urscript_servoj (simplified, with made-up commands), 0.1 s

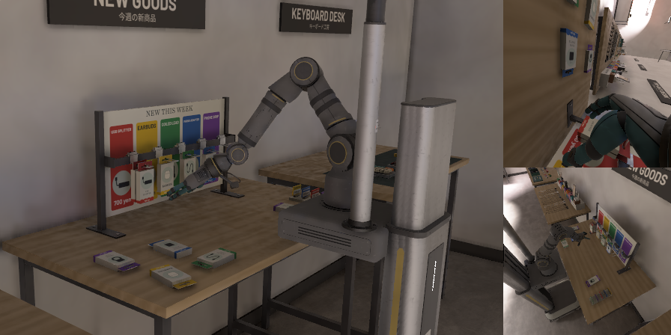R joints 13 33 34 122 -28 -24 -69, 517 209 127, 78 -3 -63, 1 100 -4, 70, tips 12 -2 105, 18 81 106, 3 80 106. Torso joints 575. Base. Camera -687 1516 622, 57 -79 -22, -81 -59 3
servoj([0.2220, 0.5748, 0.5938, 2.1342, -0.4880, -0.4256, -1.2121])
rq_move(34)
set_thumb([0.012, -0.002, 0.105])
set_index([0.018, 0.081, 0.106])
set_middle([0.003, 0.080, 0.106])
set_torso([0.575])
set_base([0.000, 0.000, 0.0000])

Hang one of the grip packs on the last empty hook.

servoj([-0.0623, 0.6303, 0.5278, 1.9405, -0.2433, -0.2109, -1.2016])
set_middle([0.003, 0.079, 0.106])
set_base([0.000, 0.000, 0.0001])
